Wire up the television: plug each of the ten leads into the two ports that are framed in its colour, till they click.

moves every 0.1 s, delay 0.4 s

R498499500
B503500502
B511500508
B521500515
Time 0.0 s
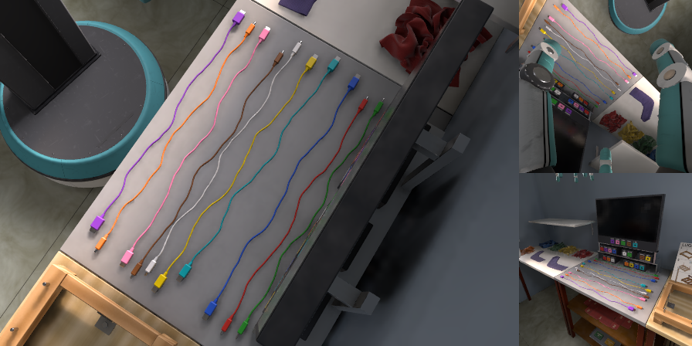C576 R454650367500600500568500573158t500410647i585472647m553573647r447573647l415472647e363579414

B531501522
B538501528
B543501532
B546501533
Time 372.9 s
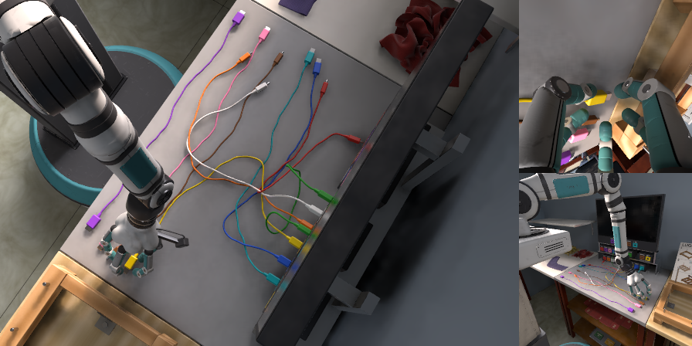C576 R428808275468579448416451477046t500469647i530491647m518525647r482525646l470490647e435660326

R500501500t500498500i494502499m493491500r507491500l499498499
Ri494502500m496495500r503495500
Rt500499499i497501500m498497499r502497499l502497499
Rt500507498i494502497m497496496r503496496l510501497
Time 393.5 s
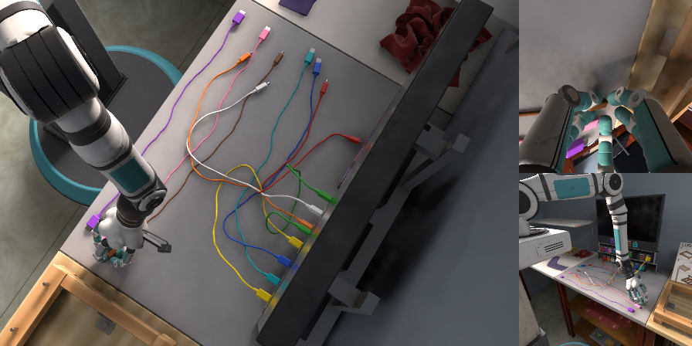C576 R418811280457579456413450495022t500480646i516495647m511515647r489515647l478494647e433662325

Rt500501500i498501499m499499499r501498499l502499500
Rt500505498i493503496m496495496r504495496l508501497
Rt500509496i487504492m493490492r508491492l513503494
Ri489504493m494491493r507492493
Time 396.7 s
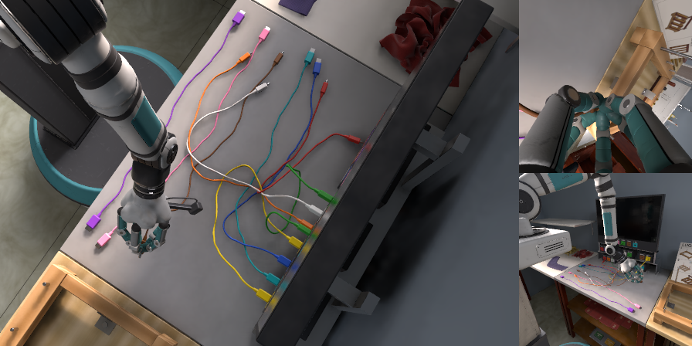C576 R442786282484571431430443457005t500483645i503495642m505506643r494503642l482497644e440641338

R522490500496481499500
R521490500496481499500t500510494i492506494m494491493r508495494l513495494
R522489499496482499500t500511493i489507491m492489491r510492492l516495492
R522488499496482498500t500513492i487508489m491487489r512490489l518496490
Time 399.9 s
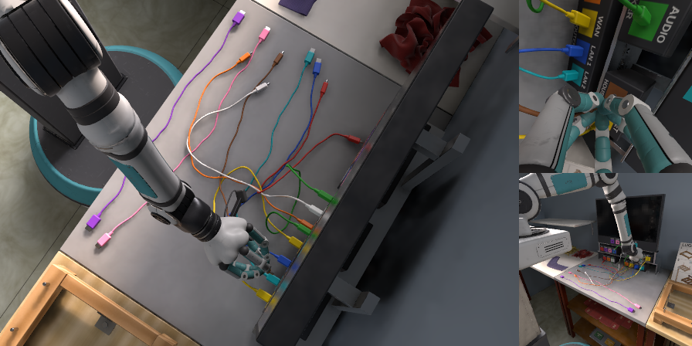C576 R505781271567561458510436424005t500483645i502495642m504506643r493502642l482496645e437650331

R504499498
R503499498
R502499499
Rt500515491i488509490m491488490r512491490l519493491
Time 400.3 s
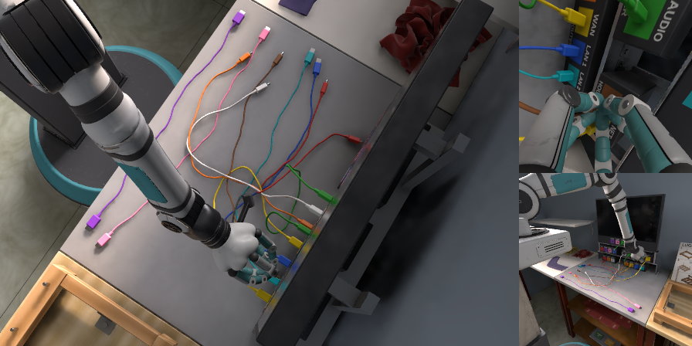C576 R508781269566564460513438423005t500483645i502495642m504506643r493502642l482496645e437650331

Rt500517489i485509488m490486488r514489488l521494489
Rt500519487i483510485m489484485r515487485l524495487
Rt500519488i482510484m488483484r516486484l525496486
Rt500518489
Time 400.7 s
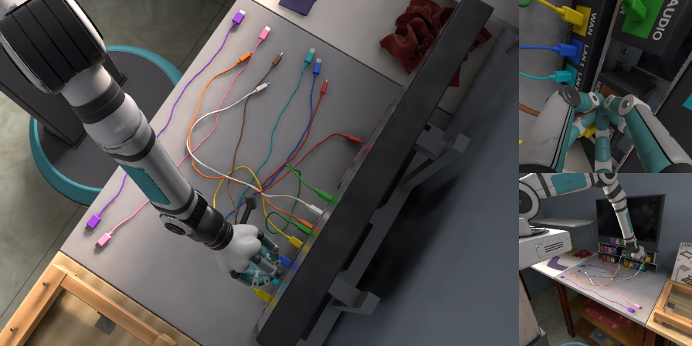C576 R509781269565564460513438423005t500483645i502495642m504506643r493502642l482496645e438651331

hold
hold
hold
R501497499
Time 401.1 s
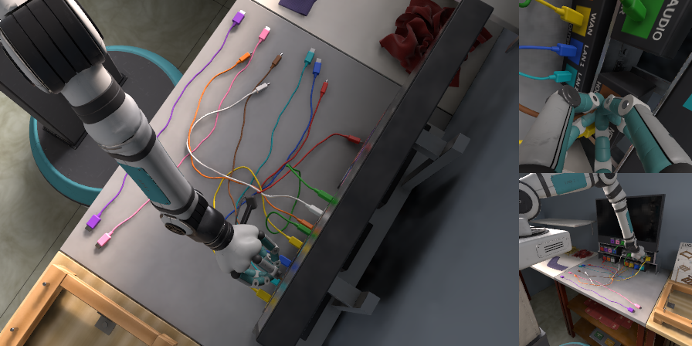C576 R509781269565564460513438423004t500483645i501495642m503505642r493501642l482496645e438651332

R502496498
R502497499
R503499500
R503500499
R502500498
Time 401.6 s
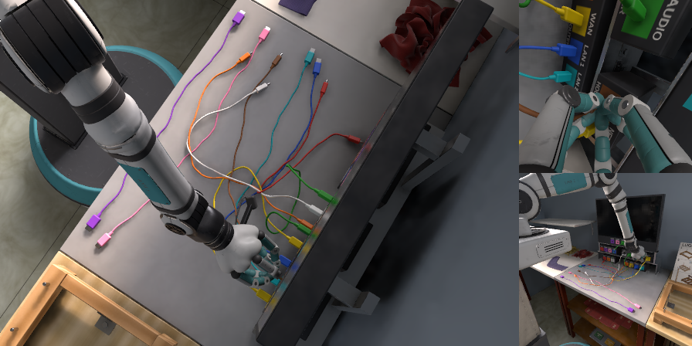C576 R509781268565564460513438423004t500483645i501495642m503505642r493501642l482496645e438651332

R501499498
R502498497
R502497498
R503497499
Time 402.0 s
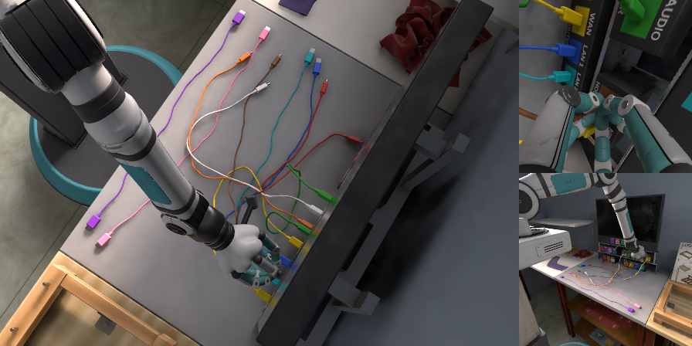C576 R509781268565564460513438423004t500483645i501495642m503505642r493501642l482496645e438651332

hold
R502499499
hold
hold
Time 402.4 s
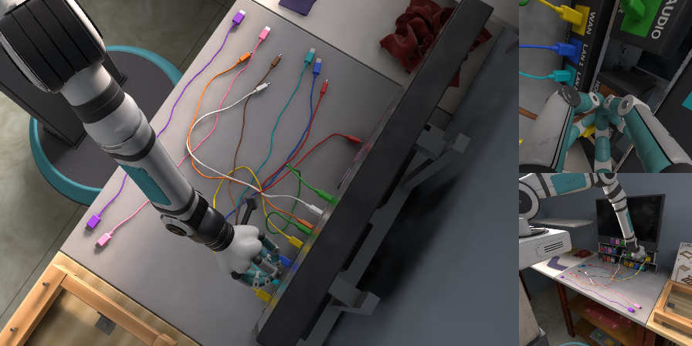C576 R509780268565564460513438422004t500483645i501495642m503505642r493501642l482496645e438651332

hold
R503498498l525495486
hold
R503499499
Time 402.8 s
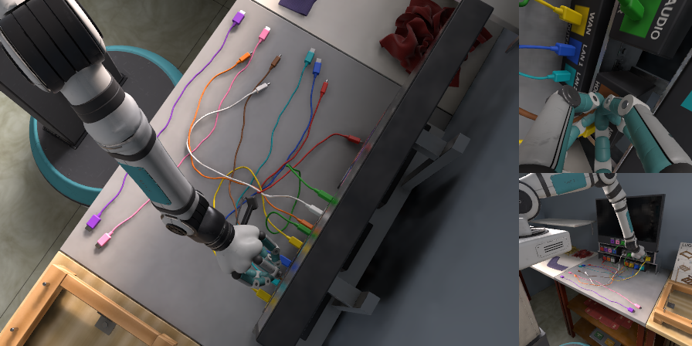C576 R509781268565564460513438423004t500483645i501495642m503505642r493501642l482496645e438651332

R504500500
R504501499
R502501497
R499500498t500517489i484510485m489485486r515488486l523494487
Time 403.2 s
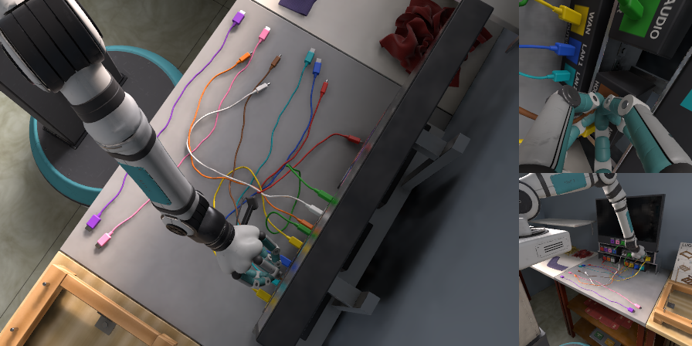C576 R509781268565564460513438422004t500483645i501495642m503505642r493501642l482496645e438651332

R499496498t500511494i491508493m494491493r510494493l515494493
R502496499t500508496i495507496m496494496r508498496l510495496
R504497499t500509495
R505499499
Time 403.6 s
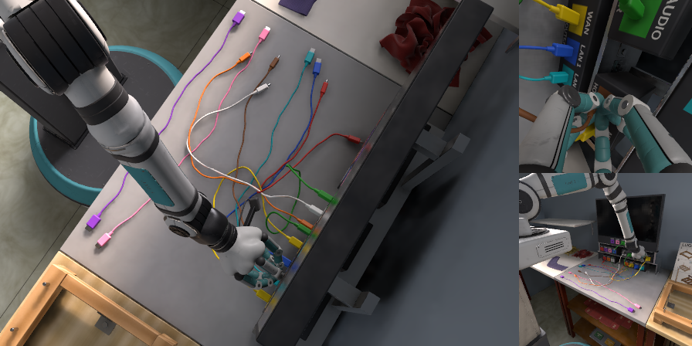C576 R510781267566564460513438423004t500483645i501495642m503505642r493501642l482496645e438652331

R504500498t500512493i492508493m494491493r510494493l515496493
Rt500514492i489509491m493490491r512492491l518496491
Rt500515491i487509489m491488489r514490489l521497489
Rt500517489i485510486m490486487r515488487l523498487
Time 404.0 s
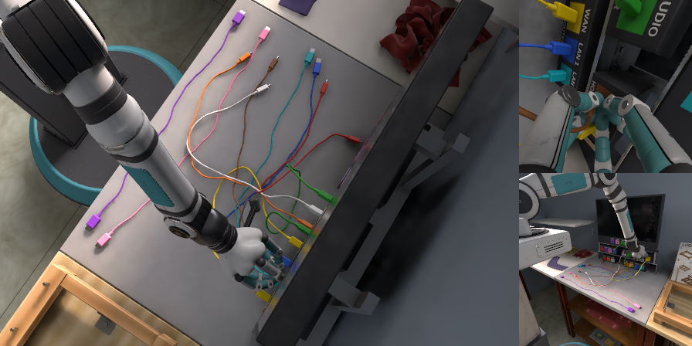C576 R511780267566564460513438423005t500482645i501495642m503506643r492502642l481495645e438652332

Rt500519488i483511484m489484485r517487484l526499485
hold
hold
R504500499i483511485
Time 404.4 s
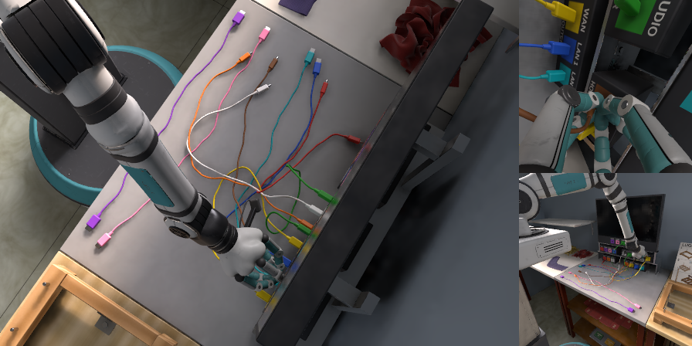C576 R511780267566563459513438423004t500483645i501494642m503505642r492501642l481495645e438652331

R505500499
R506501499
R507501498
R508502497
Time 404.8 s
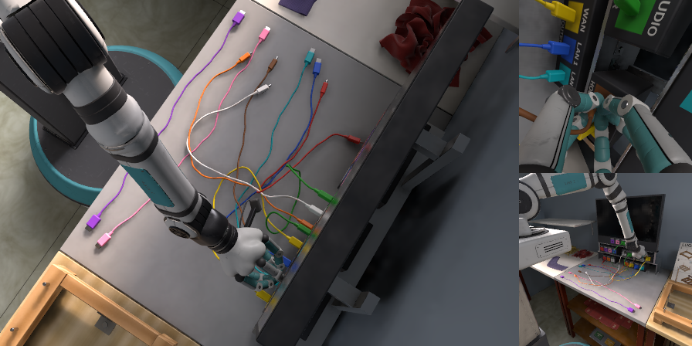C576 R511780267566563459513438423004t500483645i500494641m502505642r492501642l482495645e438652331

R509503495t500518489r517487485l525507484
R510502494
R511501492
R513502492
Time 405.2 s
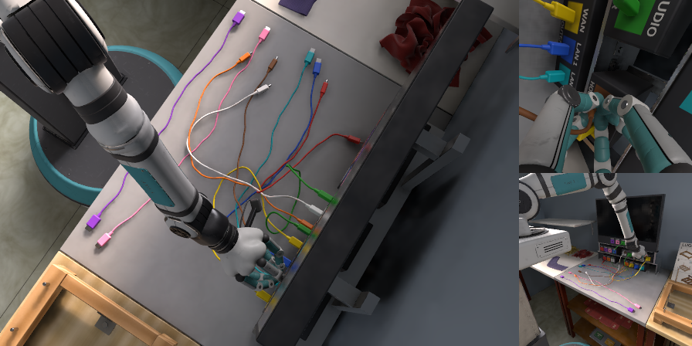C576 R511781267566563459512438423003t500483645i500494641m502504641r492500642l482495645e439653332

R515502492
R517503491
R502502498500500500500l524505484
R502502499m491487487
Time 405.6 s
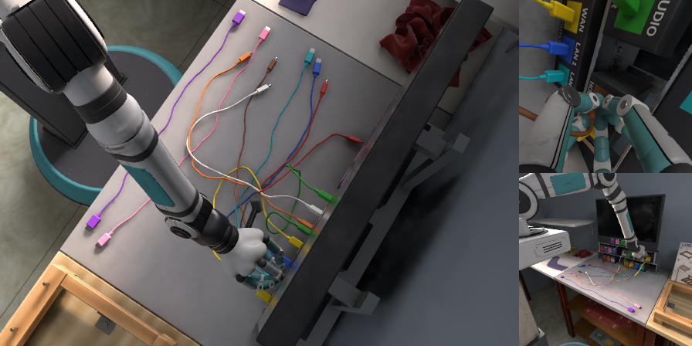C576 R511780267566563459512437423003t500483645i500493642m501503641r492500642l482497644e439653331

R504502498i483512484
hold
hold
Rm489485486
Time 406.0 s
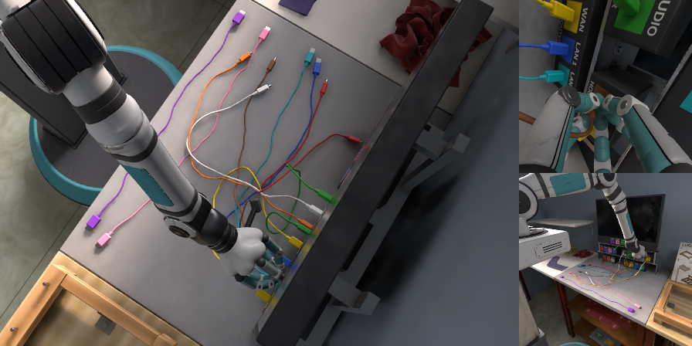C576 R511781267567562459512437423003t500484644i500494642m502504641r492501642l482498644e439653331

Rt500516491i483510485r514486486l523503485
R505500497t500508496i492506494m495493494r508494494l512502494
R504498496499500500500t500499500i499500500m500500499r501500500l501500500
R504496495499500499500i501500500m500501500r500501500l500500499
R505495495t500500499m500501500l500500499
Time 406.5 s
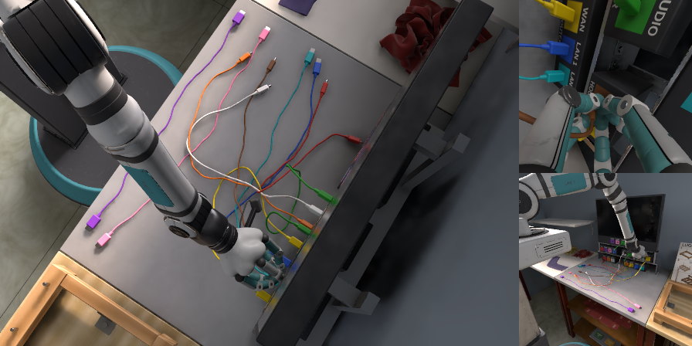C576 R511781267566562459512437423003t500484644i500494642m503504641r493501642l482498644e439653331

R504495495t500501499i501502499m501503501r500501499
Rt500501499i502502500m502505502r500502500l501500499
R502497498499500499500t500498499i507501500m506511503r498506500l498499499
R500498500498500496500t500497500i515501503m511519506r495512503l497497500
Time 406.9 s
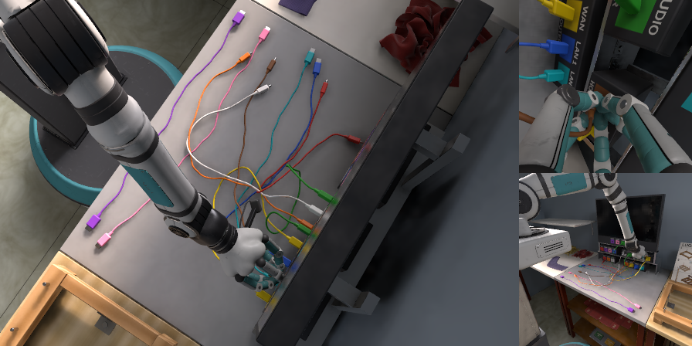C576 R511780266567562458511436424006t500480646i501491643m503502640r491501643l479497646e438653331

R497500502496500494500t500497500i519500504m514523508r494513503l498496501
R494501504495500492500t500499501i516501504m517525510r497512504
R492502505494500491500i509501502m517524509r499508502l500498501
R491503506493500490500m516521508l501500501
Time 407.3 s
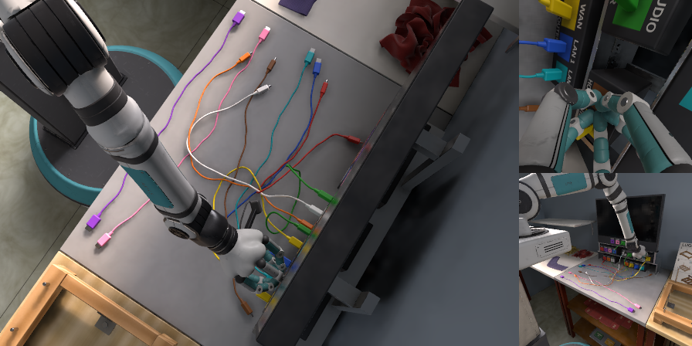C576 R511780266568560458510436424010t500477646i504490642m503503638r489504642l477496645e438653331

R490503506493500490500m513517506
R490504507494500490500r501501500l500499500
R491504507494500491500t500504500i497501500m497496499r503498500l503500500
R492503506495500492500t500507500i494502500m491486498r505495500l506502500
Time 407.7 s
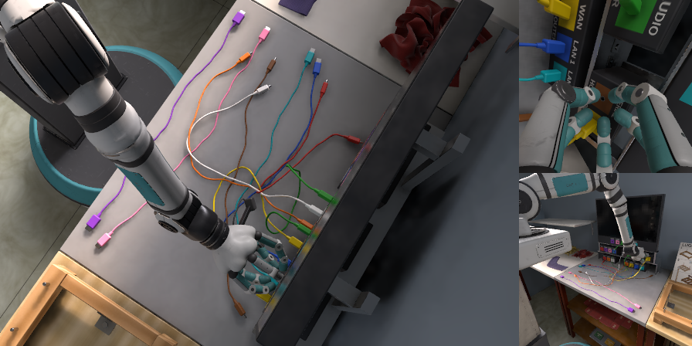C576 R508781268574549454502429429033t500476646i522492646m515522645r485518646l475492646e437658329

R494501504497500495500t500510500i491503500m489484497r506492500l509503500
Rt500505500i496502500m491487498r503496500l505502500
Rt500505500i495502500m492489499r503496500l506502500
Rt500502499i498501499m499498499r501498499l503501499
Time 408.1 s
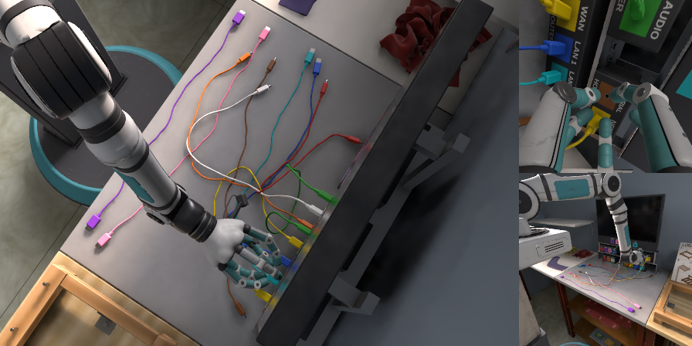C576 R505782270580534450492423436039t500478647i521493646m522531649r487518646l477492647e436665327

Rt500506497i492503496m497496496r505493496l508502496
Rt500501500i499501500m499498500r501499500l502501500
Ri500500501r500500501l501500501
R500499500m499499502
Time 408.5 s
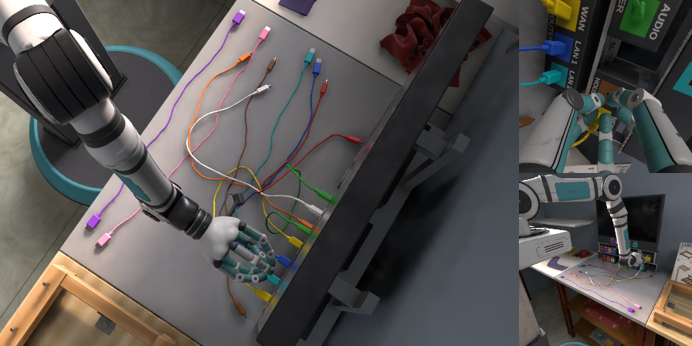C576 R504783271581530450490423437016t500486647i515495647m511515647r491512647l484495647e436666326

R502499499t500501500i499500500m499499500r500499500l502501499
R504500498t500499500i499500500m498498500r499500500l501500500
R504499497
R504499497t500499500
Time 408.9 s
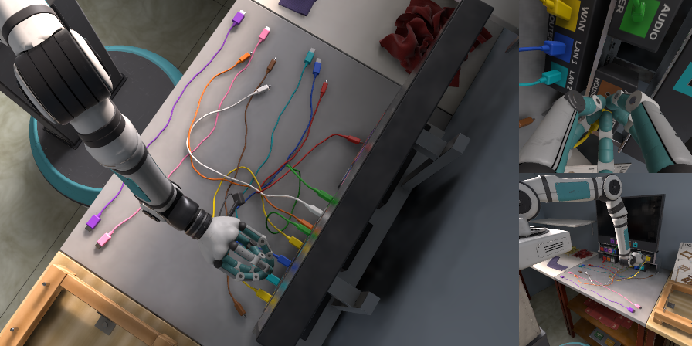C576 R504783271581530450490423437012t500487646i513496646m510513647r493511646l487496647e436666326

R503499497
R503499497
R504499498
R505499499
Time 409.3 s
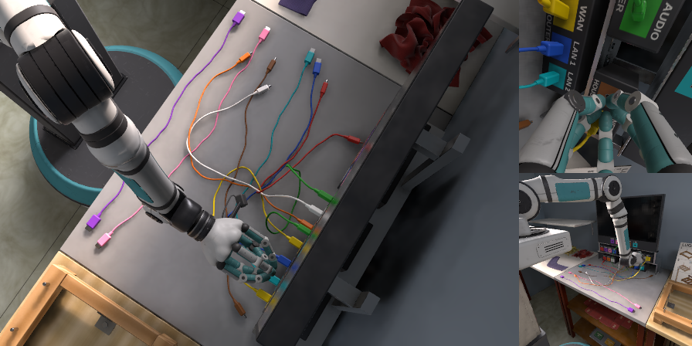C576 R506783270581530450490423437011t500487647i512496647m508511647r492511646l487496647e437667327

R504499499
R504499498
R504498497
R503498497
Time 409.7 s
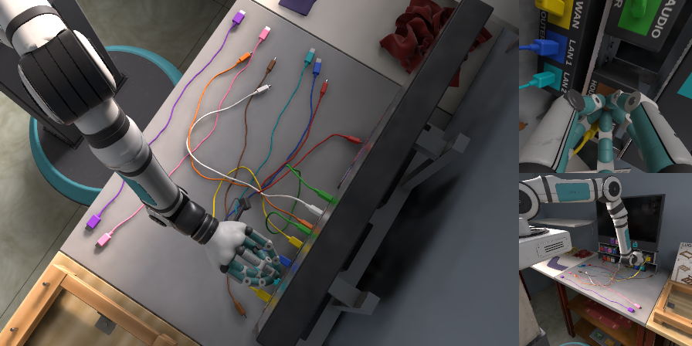C576 R508783268581530450490423437011t500487647i512496647m508511647r492511646l488496647e437667327

R503499497
R503500497r501500500
hold
Ri501501501
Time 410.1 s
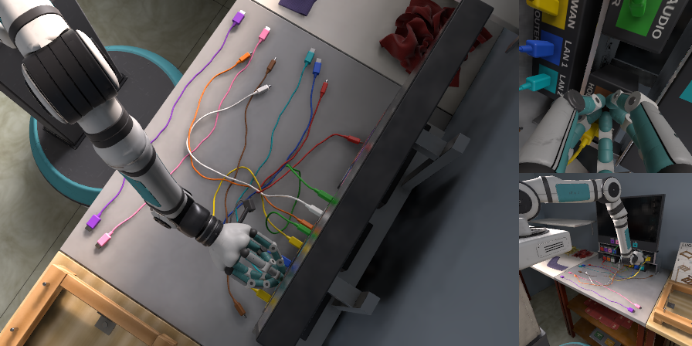C576 R510783267581530450490423437010t500487647i512496647m507510646r492511646l488496647e438668327

Rm502502502
R503499498i502500501m502503502r500501501l499500500
R500498499501500501500t500496500i506499500m505507502r497505501l496499499
R495496501502500504500t500493500i511498500m508511502r494509501l493498499
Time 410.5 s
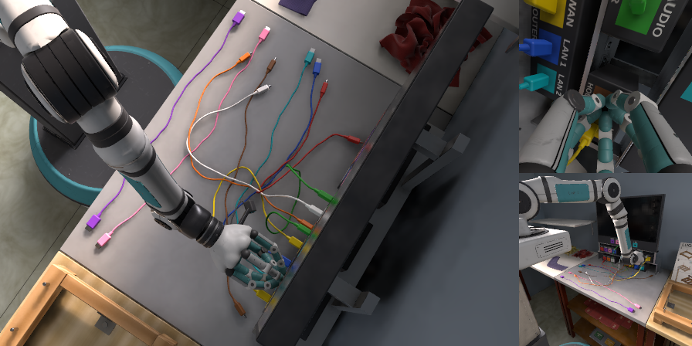C576 R510783267581530450490423437009t500486647i511496646m507509646r493510646l488496647e438668327

R487489506503500505500t500490500i515497500m510515502r492512501l490497500
R479481511503500504500t500493500i508497500m509514501r495508500
R479473510503500504500i503498501m503504500r498503500
R485466504503500505500m499498500
R483472502504500507500i499500500r500499500
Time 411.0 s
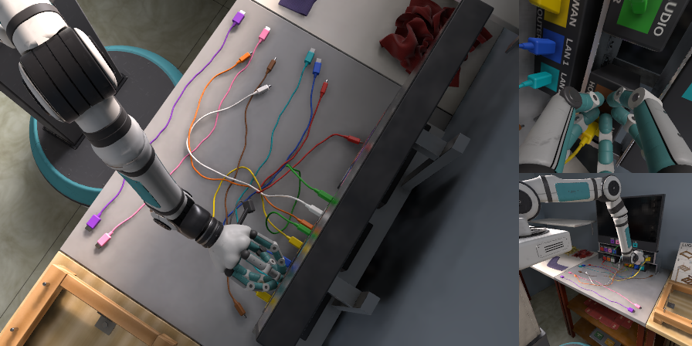C576 R508781268579535451494424435026t500480646i520494646m513518647r488517647l482494646e437663327

R471486505506500509500
R461495508507500510500m499498499
R457496509506500510500
R456496509506500510500
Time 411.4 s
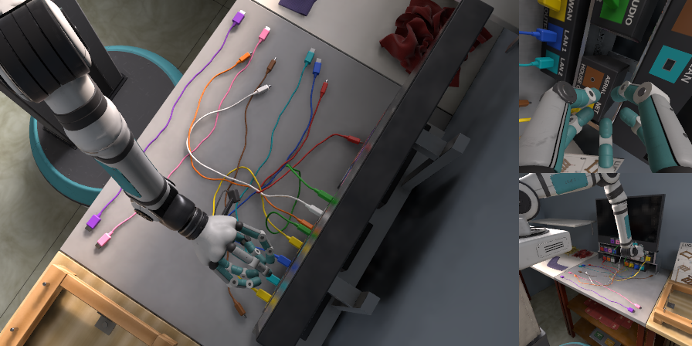C576 R500770270576544452499427432034t500476646i524492647m515521647r486520647l477492647e432646329

R457496510506499509500
R457494510506499508500
R457492509506500508500
R457491508505500509500
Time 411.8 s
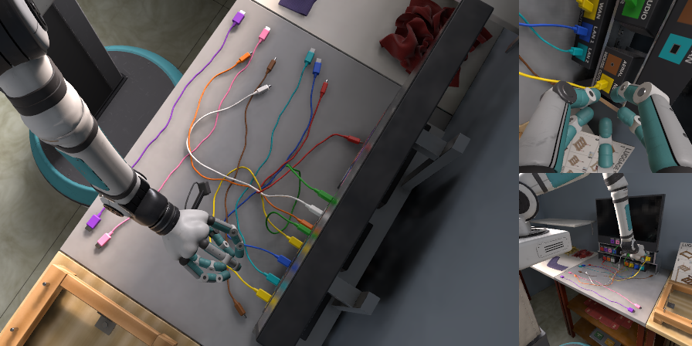C576 R482768274568559457510435425032t500476646i523492646m514519646r486520647l477492647e423635330

R458490508505500508500
R459488508505500508500
R461487508505500507500
R467489507504500506500
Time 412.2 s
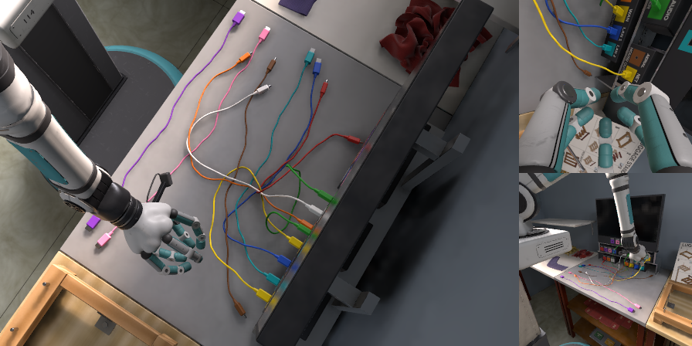C576 R463766278560571463518443420032t500476646i523492646m514519646r486520647l477492647e412625331

R474491506503500505500
R484494503
R493497502501500501500
hold
